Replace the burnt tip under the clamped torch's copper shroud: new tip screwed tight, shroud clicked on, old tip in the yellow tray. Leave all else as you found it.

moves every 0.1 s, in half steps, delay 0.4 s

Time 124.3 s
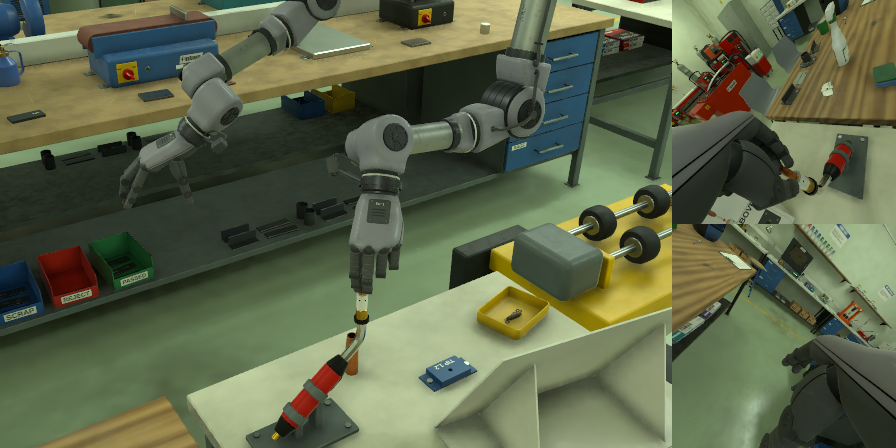C529 R415666576484599500407485467096t515488623i526605624m505606625r484606622l460602603e488584644 L511662501499600501493499600014t515468625i522438625m505438625r489460566l473462559e572617576

L499496498501384497500
L501494497501410497500
L502496499501458497500
hold
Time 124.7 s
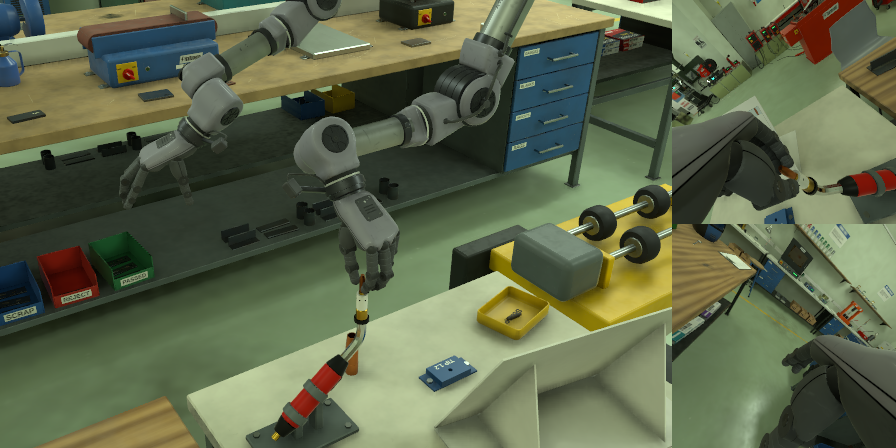C529 R415666576484599500407485467096t515488623i526605624m505606625r484606622l460602603e488584644 L511662501498600500419499559014t515468625i522438625m505438625r489460566l473462559e550605567

hold
L500498500502500499500
hold
hold
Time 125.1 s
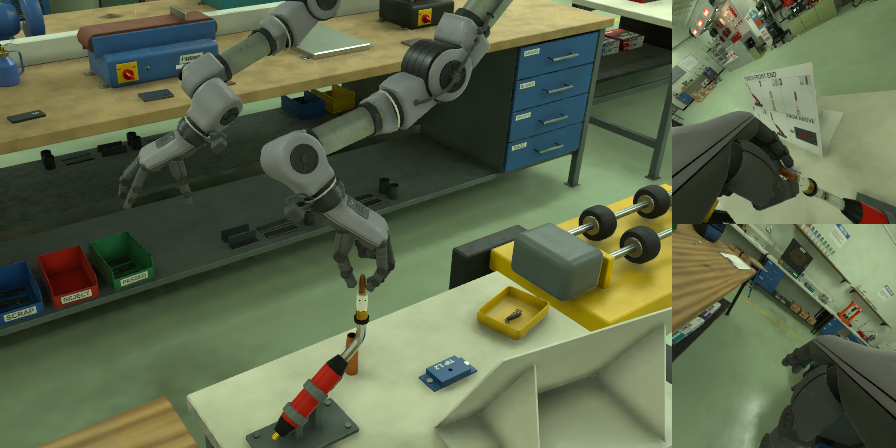C529 R415666575484599500407485467096t515488623i526605624m505606625r484606622l460602603e488584644 L511662501500600499401500511014t515468625i522438625m505438625r489460566l473462559e542595560

Lt500495499i500502500m500503500
L499500498500498500500t500494499i500504500m500504500
Lt500494500
L500500500500502500500t500496500i500504500m500504500
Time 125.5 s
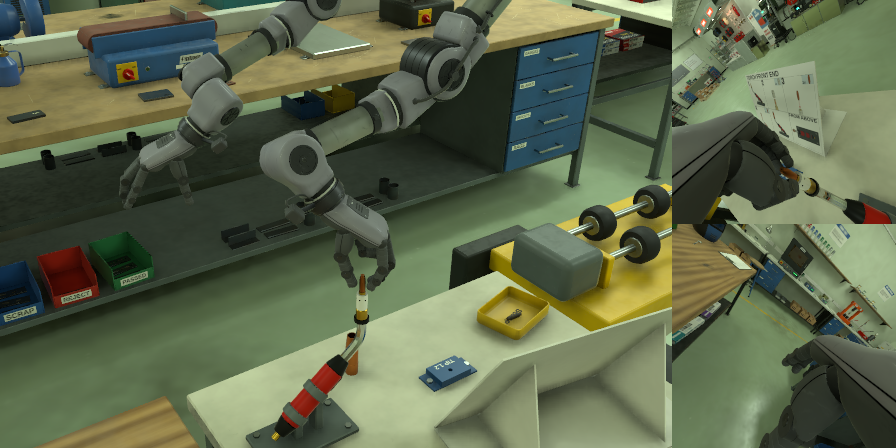C529 R415666576485599500407485467096t515488623i526605624m505606625r484606622l460602603e488584644 L511662501500600500401500511014t515468625i522438625m505438625r489460566l473462559e541595559

Lt500502500i500504500m500504500
Li500499500m500504500
L500500500i500499500m500504501
L498500501500508500500t500499500i500501500m500502500
L500500500500548500500t501488496i499507498m500503497r500500499l500500499
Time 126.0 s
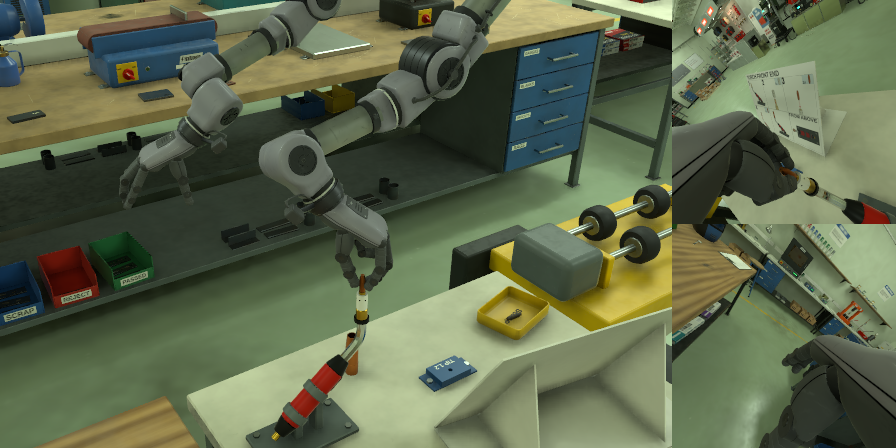C529 R414666575484599500407485467096t515488623i526605624m505606625r484606622l460602603e488584644 L511662501500600500401500511005t515463625i521442625m505443625r489460566l473462559e541595559

L500502500500590500500t503476490i499513495m500509494r500500497l500500498
L502502504498610501500t504466483i498519492m500514491l500500497
L503500501498616501500r500500497
L504500500500612500500i498519491m500510494r500500497l500500498
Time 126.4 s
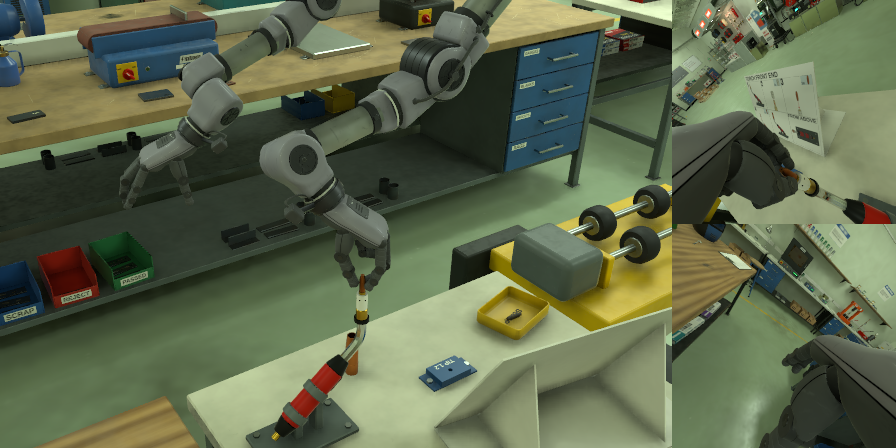C529 R414666575484599500407485467096t515488623i526605624m505606625r484606622l460602603e488584644 L511662500500600500402500519005t515464624i521442626m505447626r489460566l473462559e544599562

L505500497500614500500i498520491m500505497l500500498
L505500497498616501500r500500497l500500498
L505500497498614501500m500505498r500499497l500500498
L503500496498614501500
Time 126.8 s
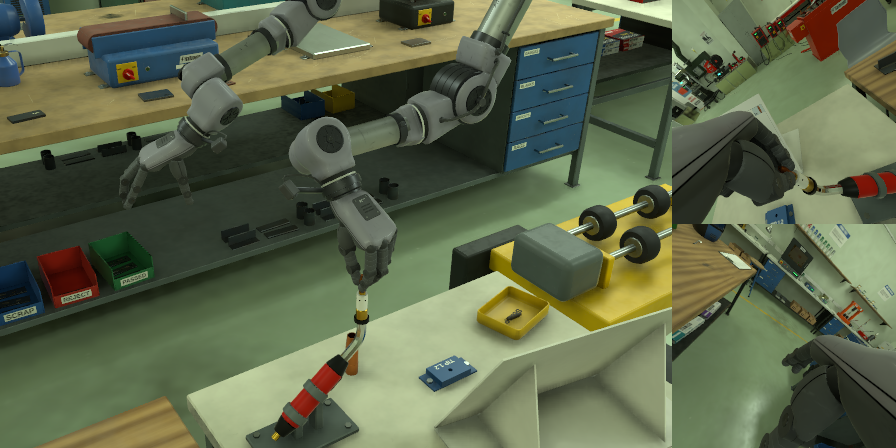C529 R414666576485599500407486467096t515488623i526605624m505606625r484606622l460602603e488583644 L510662501500600501438499579000t515459623i521443625m505453621r489460563l473462556e559611572

L502500495500616500500r500499497l500499498
L502500495501616502500
L500500496501614502500
L500500496501616502500i498520490m500504497r500499499l500499499
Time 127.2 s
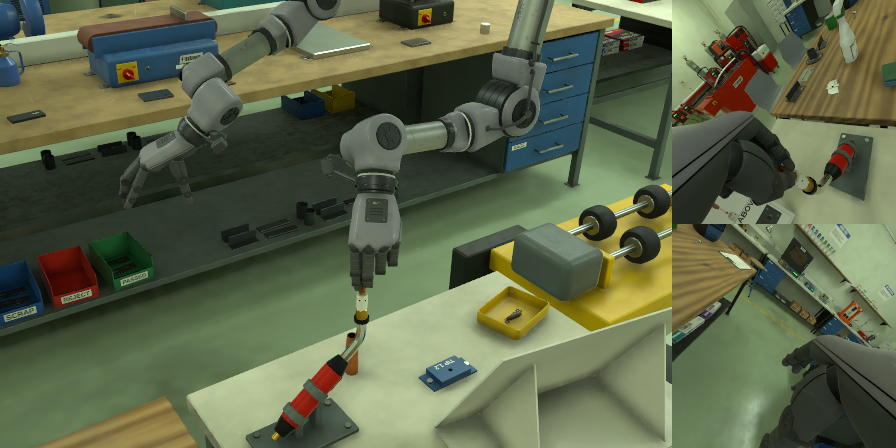C529 R415666576485599500407486467096t515488623i526605624m505606625r484606622l460602603e488583644 L511662501501600500530499595000t515459623i521443625m505453622r488459559l473462554e585619574

L497500495501614502500
L495500496503614501500
L496500497503616501500
L496500497501616502500t505469483m500503499r500499500l500499499
